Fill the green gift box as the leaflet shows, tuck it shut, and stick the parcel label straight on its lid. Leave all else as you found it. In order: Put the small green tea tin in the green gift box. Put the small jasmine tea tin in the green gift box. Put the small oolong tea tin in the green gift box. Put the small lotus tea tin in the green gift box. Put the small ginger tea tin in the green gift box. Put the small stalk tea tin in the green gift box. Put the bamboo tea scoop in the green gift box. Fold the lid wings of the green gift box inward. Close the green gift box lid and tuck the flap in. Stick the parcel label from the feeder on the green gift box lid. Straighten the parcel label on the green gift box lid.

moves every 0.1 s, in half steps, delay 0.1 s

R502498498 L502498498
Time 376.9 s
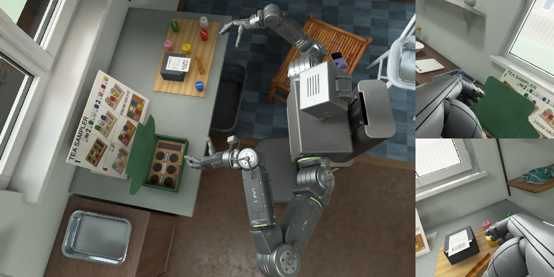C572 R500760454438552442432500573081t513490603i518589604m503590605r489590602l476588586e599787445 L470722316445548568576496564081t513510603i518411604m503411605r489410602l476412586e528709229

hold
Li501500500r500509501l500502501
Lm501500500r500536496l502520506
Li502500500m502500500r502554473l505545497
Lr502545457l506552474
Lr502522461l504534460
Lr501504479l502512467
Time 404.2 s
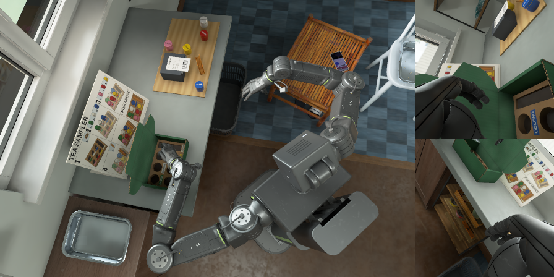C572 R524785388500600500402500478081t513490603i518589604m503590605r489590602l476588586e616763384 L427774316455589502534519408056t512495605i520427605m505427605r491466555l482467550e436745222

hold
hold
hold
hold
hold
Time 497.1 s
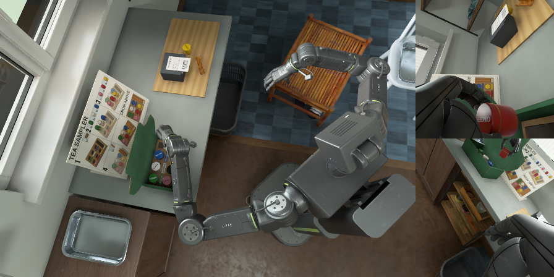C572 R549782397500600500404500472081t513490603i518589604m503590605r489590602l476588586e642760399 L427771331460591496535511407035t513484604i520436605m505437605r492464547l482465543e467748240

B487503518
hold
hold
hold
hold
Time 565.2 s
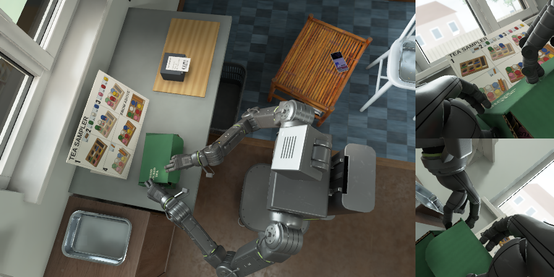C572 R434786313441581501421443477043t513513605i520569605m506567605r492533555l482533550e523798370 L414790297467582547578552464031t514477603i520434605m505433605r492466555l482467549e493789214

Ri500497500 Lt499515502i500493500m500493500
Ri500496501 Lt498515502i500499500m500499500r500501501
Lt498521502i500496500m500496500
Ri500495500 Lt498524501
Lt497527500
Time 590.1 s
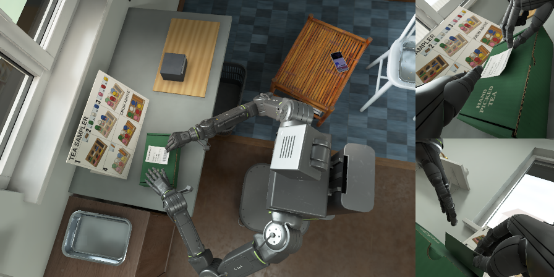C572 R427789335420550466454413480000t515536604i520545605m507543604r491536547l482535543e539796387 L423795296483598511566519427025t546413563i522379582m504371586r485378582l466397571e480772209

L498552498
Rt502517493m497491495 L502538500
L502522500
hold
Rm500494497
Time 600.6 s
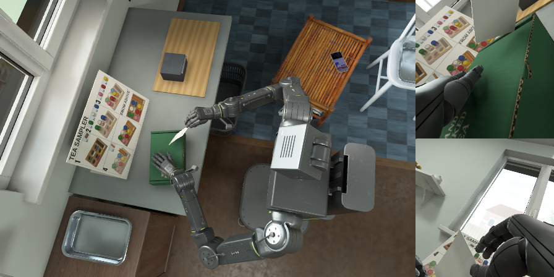C572 R456770358418545465454411496015t513526604i520553605m505553605r491534555l482533549e570785402 L428802318480597511569522431025t547413562i519380582m499371585r485380583l466397571e478780227

L549510495m499511511r501501502
L547510495i503504504m500511511
R500498500 L547510495i504504504m501511510r502501502
Rt500499500 L545510495m503510510r502500500
L541510494i505503504
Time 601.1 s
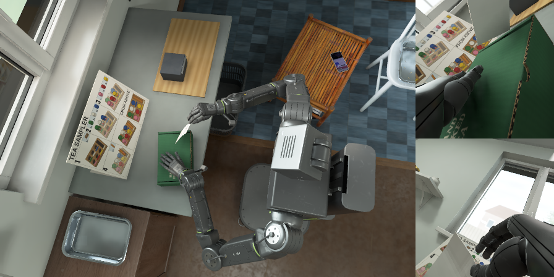C572 R457768359417544465454411496015t512526605i520553605m505553605r491534555l482533549e572784403 L438802318480597511569522431024t547413562i520381582m498371585r485379583l466396571e481783225

L529510495i505503504m504511511r501499499
Li505503504
Rt500500499 L508508499i505503503m504512511
Li505502502m505512511
hold
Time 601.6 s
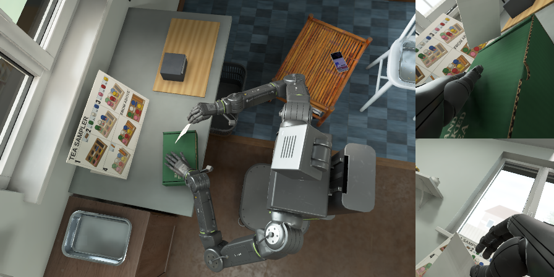C572 R457768360417544465454411496016t512525604i520553605m505553605r491534555l482533549e572784403 L442802317480597511569522431025t547413562i522380582m499371585r486378582l466397571e482784225

Rt501500500 Lm506512511r499500500
Li502502502m506512512
Lm507512512
Li501502502m507513512
Lm508513512
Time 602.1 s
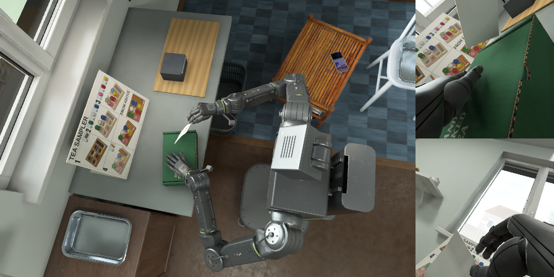C572 R457768359417544465454411496016t513525604i520553605m505553605r491534555l482533549e572784403 L442802317481597511570522432025t547413562i525379581m500371585r485378582l466397571e482784225

Li500502502m508513512
Li500503503m509513512
Li499503502m509513512
Rt499500500 Lm510513512
L506508499i499502503
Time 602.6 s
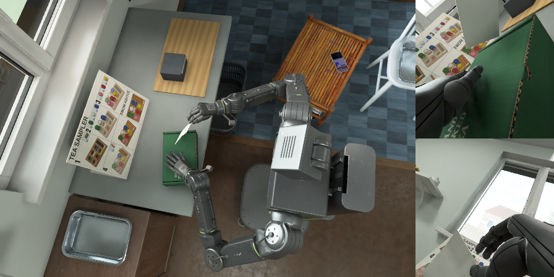C572 R457768360417544465454411496016t513525604i520553605m505553605r491534555l482533549e572784403 L442802317481597511570522432025t547413562i524380581m503371585r485378582l466397571e482784225

L506496497i499501502m509513512
L509478495
L520460480i499502502m508513512e484476484
Rt500500501 L535446457i499499499e478456458
L551442433m501509506e478434425
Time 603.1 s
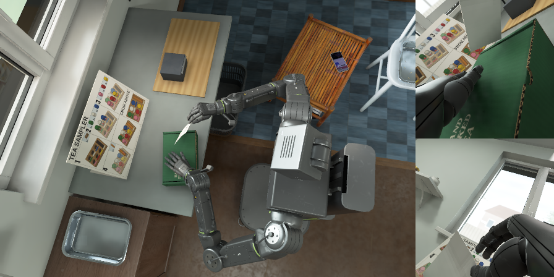C572 R457768360417544465454411496016t512525604i520553605m505553605r491534555l482533549e572784403 L445797315482598510569520431018t547413562i523381583m511383597r485378582l466397571e480780222

L563448416i500498498m495492493e484416404
L570456409m493487489e495406395
L572458405m493488489e513416397
L565462414m496494494e526436410
Rt501501499 L544474440
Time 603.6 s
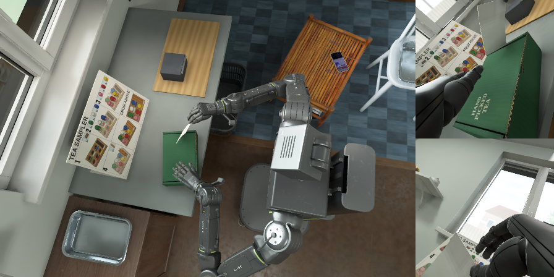C572 R457768360417544465455411496016t512525605i520553605m505553605r491534555l482533549e572784403 L459787296482598510569520431024t547413562i523380582m504373587r485378582l466397571e481764201

hold
L507496491
hold
Rt500499500
hold
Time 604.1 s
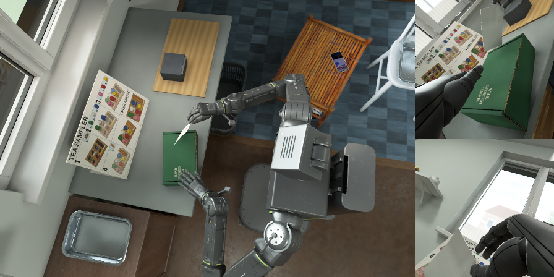C572 R457768360417544465454411496015t513526604i520553605m505553605r491534555l482533549e572784403 L461785292483598510569519430025t547413562i523380582m504371586r485378582l466397571e482761197

hold
hold
hold
hold
hold
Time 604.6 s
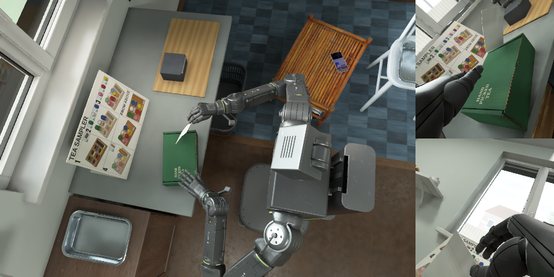C572 R457768360417544465454411496016t513525604i520553605m505553605r491534555l482533549e572784403 L461785292483598510569519430025t547413562i523380582m504371586r485378582l466397571e482761197

hold
hold
R502490498502500500500 L483510524500498500500e479498526
R502480498506500501500 L465520551500496500500e462504552
R500480498514498503500 L452528571500494500500e456514572
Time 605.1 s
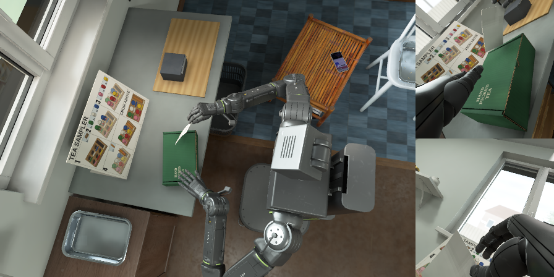C572 R457767359417545466454411494016t513525604i520553605m505553605r491534555l482533549e571783404 L459787296483598509570519431025t547413562i523380582m504371586r485378582l466396571e479761201

R500488498519496506500 L450530575500494500500
R502494498523496508500 L450530575502494500500
R504494496525496509500t499500500 L452534569502494500500
R502494496527494509500 L462548554502494502500
R502496496527494509500 L476562536
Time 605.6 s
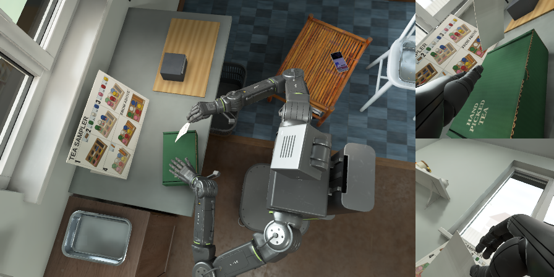C572 R457765359416545470459411480016t513525604i520553605m505553605r491534555l482533549e570778408 L448793311483598509573518434025t547413562i523380582m504371586r485378582l466397571e473767217

R500496496527496509500 L488562517
R503496494525496509500 L495550506
R503496494525496509500t500500501 L490530497500502500500
R500498496525496507500 L483516492500504500500r500500499
R498500498527496507500 L471512489498506498500i500501501
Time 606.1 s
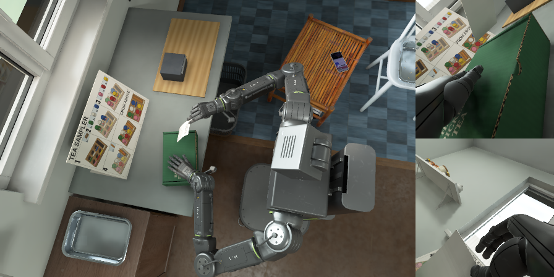C572 R458764359413545477467415459016t512525605i520553605m505553605r491534555l482533549e568773411 L445803314481598510572521434027t547413562i523378579m504368582r485377580l466397571e475771218

R498500498525496507500t501500500 L465510488498508496500i499502502m500504504r500501501
R500498498517496506500 L465508486498508496500i499503503m500505505
L467506487496508496500m499506506
Rt501500499 L467506487496506496500m499504505r500502503
R500500498 L465506486496506496500m498504505r500503504
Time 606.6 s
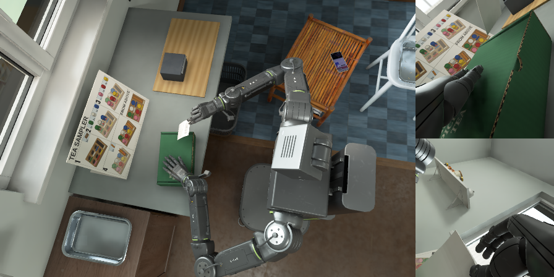C572 R457764359412544481471419449016t513525605i520553605m505553605r491534555l482533549e568770414 L438803312481598511568521429027t547413562i523378578m505368581r485377580l466397571e474768216

L463508486496506496500m498505506
L463508484496508496500i498503504
Rt499500500 L463508484496506496500m497506507r499503503
L465508484496506496500i498504505m497506508
L467508487496506496500i497504506m497507508r499503504
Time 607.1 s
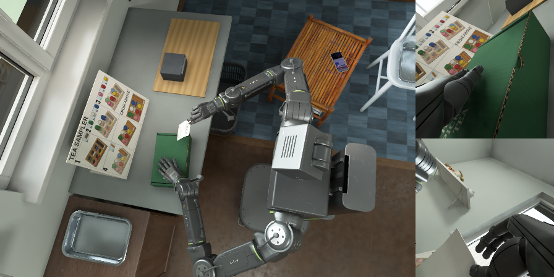C572 R457764359412544481471419449016t513525604i520553605m505553605r491534555l482533549e567770413 L431803310482598512563521425027t547413562i523378579m505368581r486377580l466397571e474765214

L471508487496504496500i497505506m497506508r499504504
L479508490496502496500i497506507m497508510
Lm497509510r499502502
Lm497508508r499503503
Lm497508509r499503503
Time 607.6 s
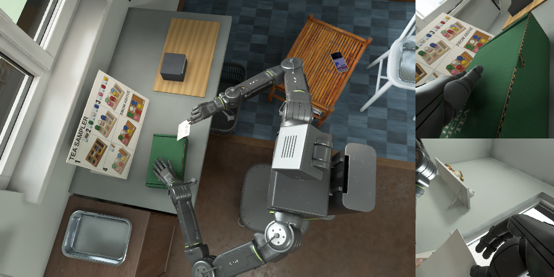C572 R457764359412544481471419449016t513525604i520553605m505553605r491534555l482533549e567770413 L426803309482597514560522423026t547413562i522379581m504370584r485379582l466397571e473764214

Li498504504m497508508
Rt500501501 Lm497509509
Li498504504m497510509r499502502
R498500496 Lm497509509
R496500496
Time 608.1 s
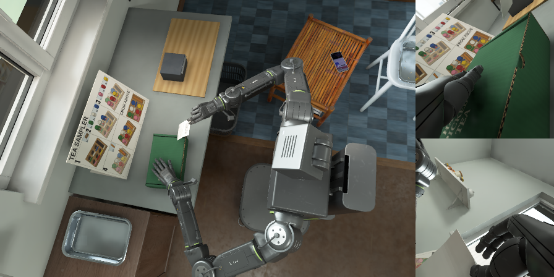C572 R457764359412544481471419449015t513525605i520553605m505553605r491534555l482533549e567770413 L426803309481597514560522423025t547413562i522380581m504370584r485379583l466397571e473764214

Lm496509509r500501502
Rt500500499
Lm496510510
Rt500499499
Lr500502502
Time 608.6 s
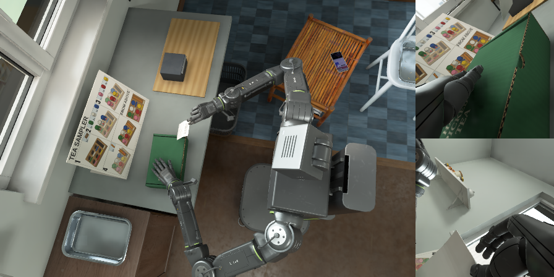C572 R457764359412544481471419449015t513526604i520553605m505553605r491534555l482533549e567770413 L426803309481597514560522423025t547413562i522380581m504370584r485379583l466397571e473764214

Lm496511510
Lm496511511
Lr499501501
hold
hold
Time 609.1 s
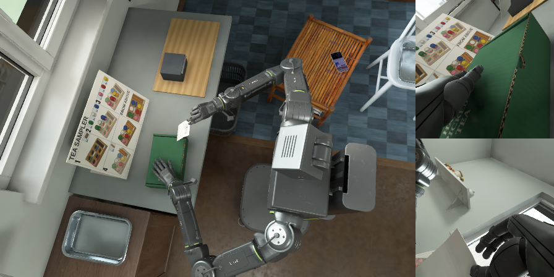C572 R457764359412544481471419449016t513525604i520553605m505553605r491534555l482533549e567770413 L426803309481597514560523423025t547413562i522380581m504370585r485379583l466397571e473764214

Lr500501500
R493500491t500500501 L499500492
R480502480 L499482490m496512511
R465502468 L501464476r499500500
R452502457e430510499 L509450455496494496500i500501502r500499500
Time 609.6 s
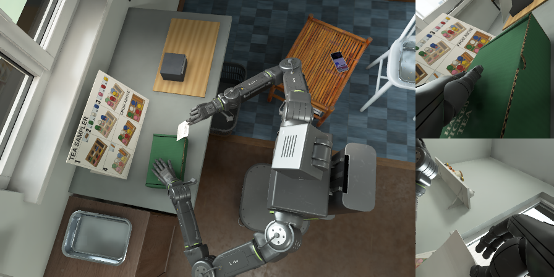C572 R454765356412544481470419449016t512525605i520553605m505553605r491534555l482533549e563771413 L426800308483598513560521423021t547413562i521383585m501377591r485380583l466397571e473762213

R447502450502502500500 L517444435498492496500i501498498m499508507
R443502450 L522446424498492498500i502497497m502494495r501499499
R441502450 L519458434i501499499m503491492
R441504450t500500499 L512476459i501500500m503492493
R439506449 L506490485500498498500i500500499m502494494
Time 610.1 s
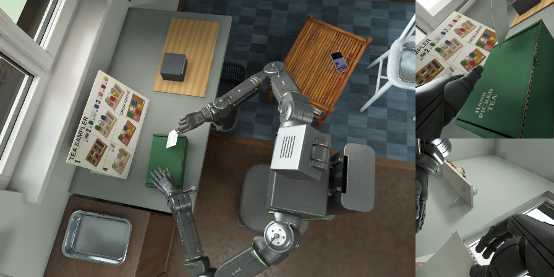C572 R442766347412544482470420449016t512525605i520553605m505553605r491534555l482533549e545775410 L429791295483598511564519426022t547413562i522381584m502375590r485378582l466397571e477756201

R439506449502502500500 L502496496i500500499
R447512450 Li500498497
R461524450
R486538458
R517546472
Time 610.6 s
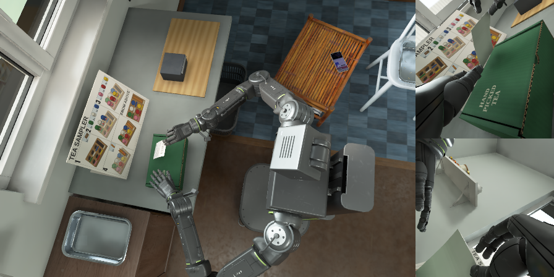C572 R430770335412544483470420448016t513525604i520553605m505553605r491534555l482533549e532781402 L429790294484598511565519426025t547413562i522380582m504371586r486378581l466397571e477756201

R536544486t500501500
R537538494
R526528497
hold
Rt500500501
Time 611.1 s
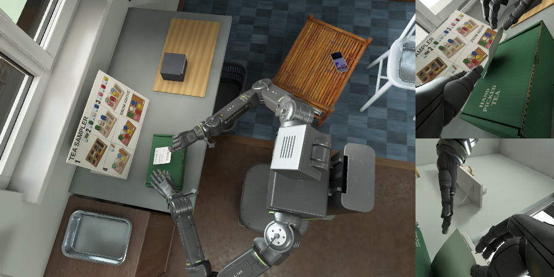C572 R436778333412544483470420448015t513526604i520553605m505553605r491534555l482533549e539787398 L430790294484598511565519426025t547413562i522380582m504371586r486378581l466396571e477756201

hold
hold
hold
Rt500499500
hold
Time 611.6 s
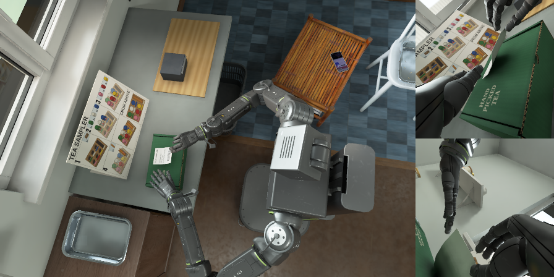C572 R436778333412544483470420448015t513525605i520553605m505553605r491534555l482533549e539787398 L430790294484598511565519426025t547413562i522380582m504371586r486378581l466397571e477756201

R504498500
hold
Rt501500499
R504500500
hold
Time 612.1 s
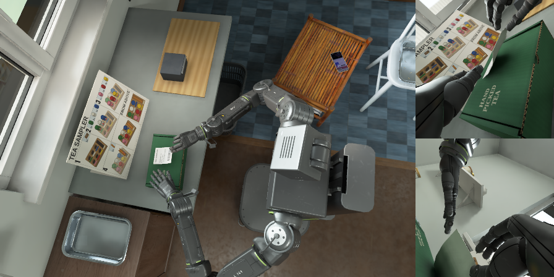C572 R436778333412544483470420448016t513525604i520553605m505553605r491534555l482533549e540787398 L430790294484598511565519426025t547413562i522380582m504371586r486378581l466397571e477756201

hold
R502498500
R502500500t499500500 L504500502
R508510499 L508504517500506500500
R514522497 L515508534500510500500
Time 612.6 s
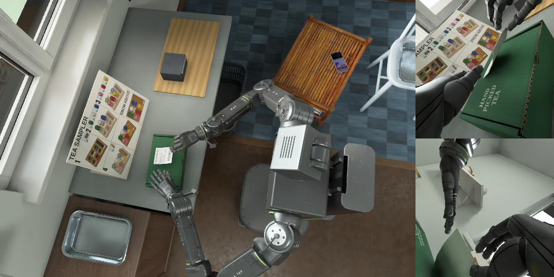C572 R436778333412544483470420448016t513525604i520553605m505553605r491534555l482533549e540788398 L430790294484598511565519426025t547413562i522380582m504371586r486378581l466397571e477756201

R518532498 L519512550500516500500
R518538500 L522516559500516502500
R514538499 L522524561500516502500
R508534499t500501501 L520534554500512500500e485518543
R506522499 L514548540500508500500
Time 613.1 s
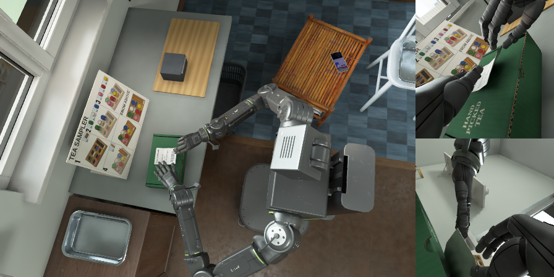C572 R439786333412544483470420448016t512525604i520553605m505553605r491534555l482533549e546793394 L434795307485598512555519419025t547413562i522380582m504371586r486378581l466397571e473760210

L507558525
L505556513
L502546504
L502532500
R500500502 Li501501502m501503504
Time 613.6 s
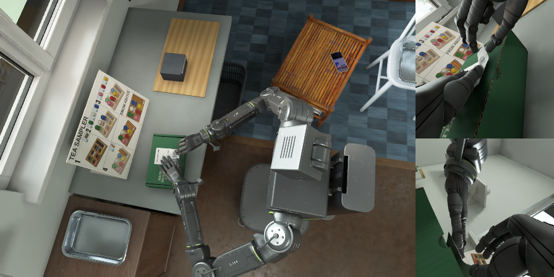C572 R440788332412544483470420448016t514525605i520553605m505553605r491534555l482533549e547794392 L435804310484598515554521418028t547412561i522377578m503367581r485376579l466397571e474765212

Rt498501499 Li501502503m501504505r500501502
Rt497501499 Lt500501502i501503504r500504505
Li501504505m502505506r500503504
Rt496501499 Lt499501503i501504506m502506507r500504505
R501498506 Lt500502503i501505506m502507508r500505506
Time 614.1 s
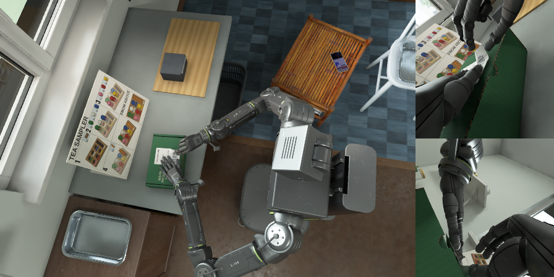C572 R440788332412544483470420448017t515524605i520553605m505553605r491534555l482533549e547794392 L435804310483597516553523419029t547412561i522376577m503367579r485375578l466397571e475766212

R503496508t495502499 Lt501502503i502506507m502507509
R507496511 Lt499501502m502508509r500506507
R509496511 Li501507508m502508510r500506507
R509496511t495503499 Lt500501502i501507508r499507508
R509496511t500501500 Lt501500500i501508509m502509511
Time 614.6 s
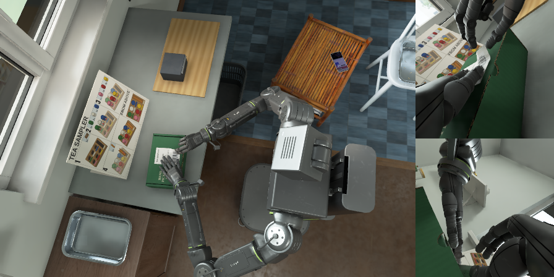C572 R441787334412544483470420448015t510526604i520553605m505553605r491534555l482533549e549793394 L434804311482597517553524419029t546413564i523377578m503367581r485376579l466397571e475766212

R505496509t502500501 Lt500499499i501508509m502510511r500508508
R505498509 Li501509509m502511512
Rt502499500 Li501509510m502512513r500508508
Lt501500499i501509510
Lm502512513r500508508
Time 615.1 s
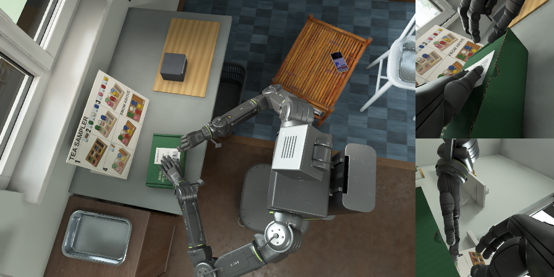C572 R442787336412544483470420448016t512525604i520553605m505553605r491534555l482533549e550792395 L434804311482597517553524419027t546413563i522378580m503369583r485378581l466397571e475766212

Lt501500500i501510510m502513514r500508508
Lm502514514r500508509
Lt499500500m502513513
Lt501500500
Lt499500500m502513513r500507507
R498500500
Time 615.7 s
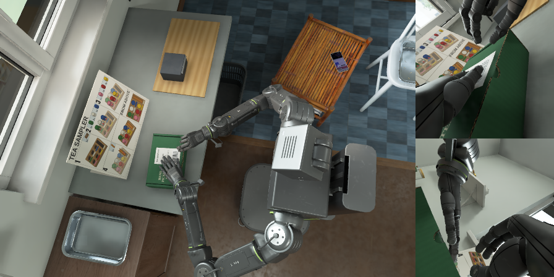C572 R442787336412544483470420448016t513525604i520553605m505553605r491534555l482533549e550793395 L434804311482597517553525419026t547413562i522379581m503370584r485379583l466397571e475766212

Li501509509m502514513
Lm502513513r499506506
Lm503514513
hold
Lr500506506
R505494507 L500520498i501510509m503515514
R516486518 L494518501m503516514
